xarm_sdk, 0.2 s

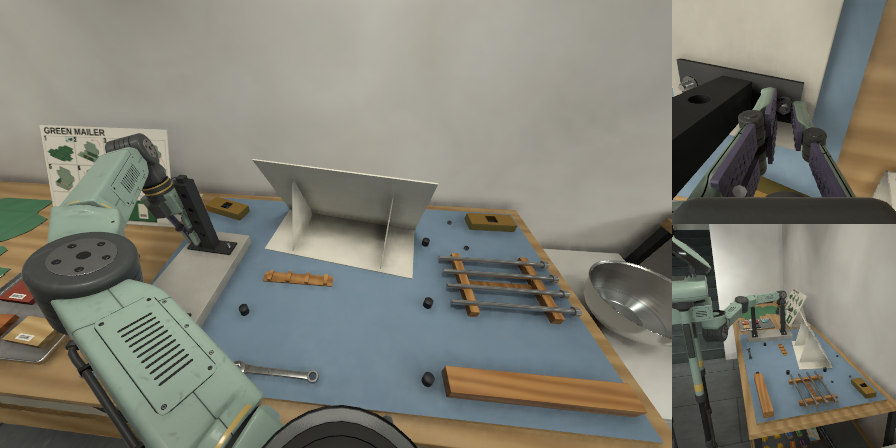R 736 414 69, -3 -18 -98, 0 98 -18, 13. Base. Camera 240 3 557, 75 3 -66, 3 -100 0
arm.set_servo_cartesian([735.8, 413.7, 69.3, -169.7, -1.4, 179.8])
arm.set_gripper_position(94)
base.move(0.0, 0.0, 0.0)

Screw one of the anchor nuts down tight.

arm.set_servo_cartesian([734.8, 412.6, 69.3, -169.9, 3.1, 154.3])
arm.set_gripper_position(85)
base.move(-0.1, 0.1, 0.0)
